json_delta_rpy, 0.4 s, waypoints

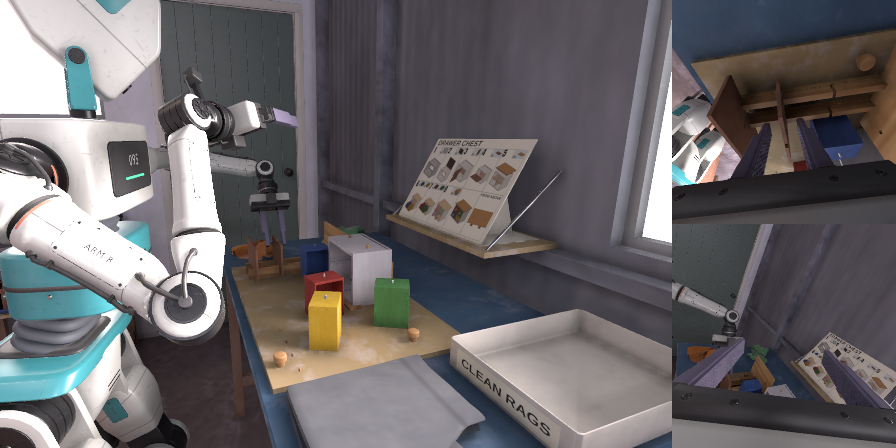R 400 78 460, 45 89 -7, 86 -42 28, 128. L 410 434 110, 11 -48 -87, 98 21 0, 42. Base. Camera 423 -807 448, 15 96 -22, 99 -15 0

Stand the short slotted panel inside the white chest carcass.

{"right": {"position": {"x": -0.1, "y": 0.1, "z": 0.0}}, "left": {"position": {"x": 1.3, "y": -8.7, "z": -14.8}, "rotation": {"roll": 0.0, "pitch": -0.1, "yaw": 0.0}, "grip": 0.02}, "base": {"forward": 0.1, "left": 0.0, "turn_left": 0.0}}
